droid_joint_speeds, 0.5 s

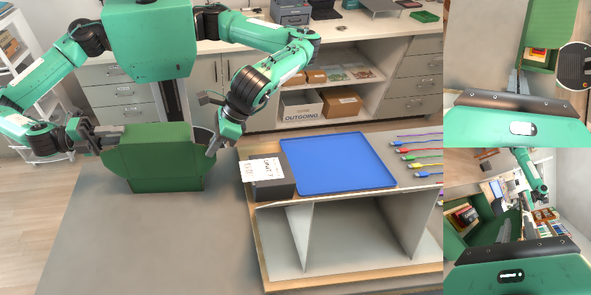R joints 59 52 -59 104 -29 38 21, 600 -100 199, 13 99 0, 9 -2 100, 28. L joints 91 38 -81 83 110 -77 -54, 679 126 160, 2 -52 -86, -99 12 -10, 3. Torso joints 508. Base. Camera 1164 92 659, -70 9 -71, 18 98 -5

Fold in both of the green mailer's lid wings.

[0.24, 0.04, 0.02, -0.26, -0.25, 0.74, -0.32, 0.72, 0.00, 0.00, 0.00, 0.00, 0.00, 0.00, 0.00, 0.96, 0.000, 0.000, 0.000, 0.000]
